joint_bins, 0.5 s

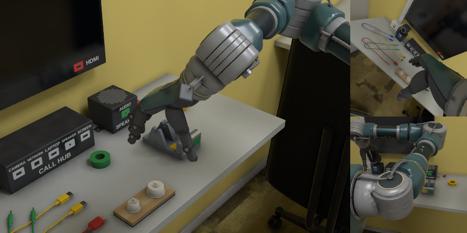R joints 104 24 -84 116 -110 96 -90, 477 47 265, 0 0 -100, 100 0 0, 96, tips 15 -12 123, 21 106 124, 4 106 125, -13 107 122, -28 104 102. Torso joints 709. Base. Camera 123 648 773, 40 -74 -54, -88 -48 0

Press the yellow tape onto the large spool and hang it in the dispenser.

129 128 127 128 128 127 128 255 128 128 128 128 128 128 128 128 128 128 128 128 128 128 128 92 128 128 128
